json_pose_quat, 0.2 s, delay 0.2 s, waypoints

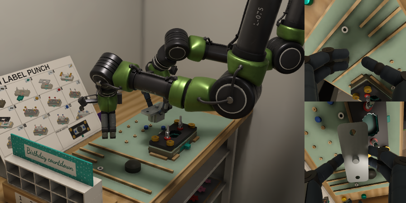R 467 20 150, 0 0 -100, -98 18 0, 38, tips 0 -27 144, 12 28 146, -12 28 146. L 525 208 111, 0 0 -100, 64 -77 0, 20, tips 0 19 129, 12 -18 130, -12 -18 131. Base. Camera -111 1019 630, 48 -80 -37, -85 -52 2
{"right": {"position": [0.467, 0.020, 0.150], "rotation": [0.003, -0.639, 0.769, 0.000], "gripper": 0.038, "thumb": [0.000, -0.027, 0.144], "index": [0.012, 0.028, 0.146], "middle": [-0.012, 0.028, 0.146]}, "left": {"position": [0.525, 0.208, 0.111], "rotation": [0.002, -0.941, -0.339, 0.000], "gripper": 0.020, "thumb": [0.000, 0.019, 0.129], "index": [0.012, -0.018, 0.130], "middle": [-0.012, -0.018, 0.131]}, "base": [0.000, 0.000, 0.000]}

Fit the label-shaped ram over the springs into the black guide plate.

{"right": {"position": [0.414, -0.012, 0.134], "rotation": [0.001, -0.700, 0.715, -0.001], "gripper": 0.023, "thumb": [0.000, -0.001, 0.134], "index": [0.012, 0.006, 0.140], "middle": [-0.012, 0.006, 0.140]}, "left": {"rotation": [0.003, -0.941, -0.339, 0.000], "middle": [-0.012, -0.018, 0.129]}}
